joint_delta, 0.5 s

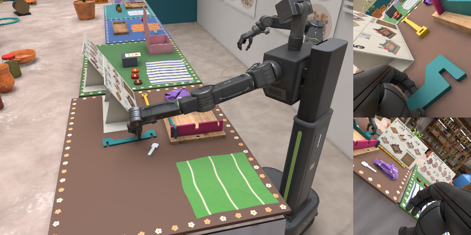R joints 114 71 -100 117 111 -51 -11, 470 -189 231, 10 15 -98, 56 81 18, 26, tips 13 20 104, 20 58 106, 5 59 105, -8 33 55, -18 33 50. L joints 60 77 -75 32 138 -68 -83, 416 679 12, 0 0 -100, -91 41 0, 24, tips 13 -20 104, 19 -57 105, 6 -57 105, -8 -34 48, -18 -34 44. Torso joints 632. Base. Camera -607 1334 851, 64 -57 -52, -67 -74 -2

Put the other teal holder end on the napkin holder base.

R501501500502500500501504t500498500i500502500m500502500r500500500l500500500 L512609505670480520568485t503473490i499514496m499511496r499499498l500499499 B500500500
